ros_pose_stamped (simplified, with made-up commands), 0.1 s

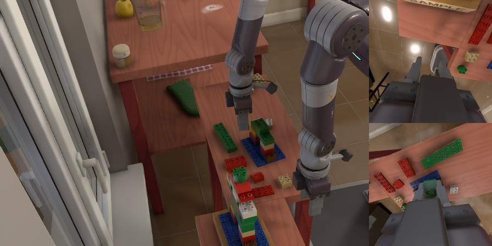R 434 -23 866, 0 0 -100, -12 -99 0, 30. L 340 297 842, 0 0 -100, 3 -100 0, 45. Base. Camera 656 958 1759, -3 -75 -65, -98 15 -12
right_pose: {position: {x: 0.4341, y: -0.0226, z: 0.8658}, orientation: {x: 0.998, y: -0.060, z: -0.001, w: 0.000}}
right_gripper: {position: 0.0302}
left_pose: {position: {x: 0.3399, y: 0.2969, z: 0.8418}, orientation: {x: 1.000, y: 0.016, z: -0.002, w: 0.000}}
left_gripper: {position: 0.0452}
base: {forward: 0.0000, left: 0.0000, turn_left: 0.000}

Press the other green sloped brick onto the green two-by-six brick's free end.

right_pose: {position: {x: 0.4334, y: -0.0140, z: 0.8731}, orientation: {x: 1.000, y: 0.023, z: -0.001, w: 0.001}}
right_gripper: {position: 0.0012}
base: {forward: 0.0001, left: 0.0001, turn_left: 0.000}
